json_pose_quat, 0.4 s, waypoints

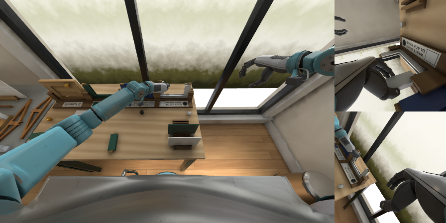R 485 -336 319, 19 8 -98, 91 37 20, 43, tips 15 18 124, 23 76 125, 6 76 125. L 636 37 143, 83 0 -55, -1 100 -2, 32, tips 15 -21 124, 23 -69 125, 7 -67 125. Base. Head 0 56. Camera 114 0 632, 56 0 -83, 0 -100 0
{"right": {"position": [0.485, -0.336, 0.319], "rotation": [0.056, 0.554, 0.826, 0.086], "gripper": 0.043, "thumb": [0.015, 0.018, 0.124], "index": [0.023, 0.076, 0.125], "middle": [0.006, 0.076, 0.125]}, "left": {"position": [0.636, 0.037, 0.143], "rotation": [0.473, -0.011, 0.881, -0.008], "gripper": 0.032, "thumb": [0.015, -0.021, 0.124], "index": [0.023, -0.069, 0.125], "middle": [0.007, -0.067, 0.125]}, "base": [0.000, 0.000, 0.000], "head": [0.000, 0.978]}

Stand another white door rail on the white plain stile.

{"right": {"thumb": [0.015, 0.017, 0.124], "index": [0.023, 0.075, 0.125]}, "left": {"position": [0.636, 0.039, 0.124], "rotation": [0.470, -0.011, 0.883, -0.008], "gripper": 0.017, "thumb": [0.016, -0.033, 0.122], "index": [0.023, -0.062, 0.123], "middle": [0.007, -0.063, 0.124]}}
